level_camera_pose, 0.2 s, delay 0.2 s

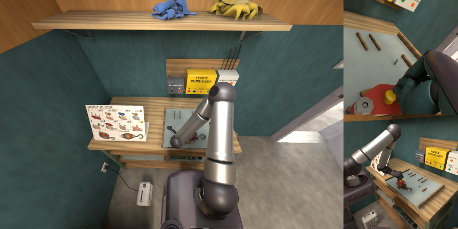R 131 757 438, 15 93 33, 72 -33 61, 0, tips 21 44 80, 17 48 124, 6 43 74, -10 40 66, -22 39 60. Base. Camera 866, 0 78 63, 100 0 0
R533689360515593533572467561000t500500500i500500500m500500500r500500500l500500500 B500500500

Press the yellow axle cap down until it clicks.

R533690359516594530567467567000l500500501
